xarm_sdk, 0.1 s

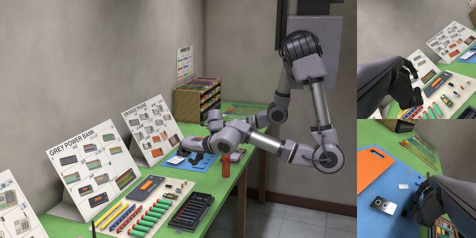R 379 -414 7, 0 0 -100, -29 -96 0, 0, tips 15 35 108, 21 54 110, 5 43 70, -11 40 61, -27 38 56. L 428 230 203, 45 -21 -87, -79 36 -50, 10, tips 16 -29 108, 22 -64 110, 5 -43 74, -11 -40 66, -27 -37 59. Base. Camera 144 1484 758, 23 -93 -30, -97 -23 -2
right.set_servo_cartesian([378.8, -413.5, 6.9, 179.8, -0.2, -16.8])
right.set_gripper_position(0)
right.move_thumb(15.1, 34.5, 108.4)
right.move_index(21.4, 53.6, 109.7)
right.move_middle(5.0, 43.4, 69.7)
right.move_ring(-11.4, 40.3, 61.5)
right.move_little(-27.2, 37.9, 56.0)
left.set_servo_cartesian([428.0, 230.4, 203.2, -149.9, -0.2, -115.0])
left.set_gripper_position(92)
left.move_thumb(15.5, -28.6, 108.2)
left.move_index(22.5, -64.4, 109.7)
left.move_middle(5.0, -43.5, 74.3)
left.move_ring(-11.3, -40.3, 65.5)
left.move_little(-27.0, -37.4, 59.3)
base.move(0.0, 0.0, 0.0)

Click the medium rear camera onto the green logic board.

right.set_servo_cartesian([378.8, -413.5, 8.0, 179.8, -0.2, -16.8])
right.move_thumb(16.3, 41.3, 105.4)
right.move_index(21.4, 48.9, 106.8)
right.move_middle(5.0, 43.4, 67.2)
right.move_ring(-11.4, 40.3, 59.8)
right.move_little(-27.2, 37.9, 54.6)
left.set_servo_cartesian([427.8, 230.1, 203.2, -149.9, -0.2, -115.0])
left.set_gripper_position(93)
left.move_thumb(15.4, -27.9, 108.4)
left.move_index(22.7, -64.5, 109.7)
left.move_middle(5.0, -43.5, 74.4)
left.move_ring(-11.5, -40.3, 65.2)
left.move_little(-27.5, -38.2, 58.9)
base.move(-0.2, -0.1, 0.0)
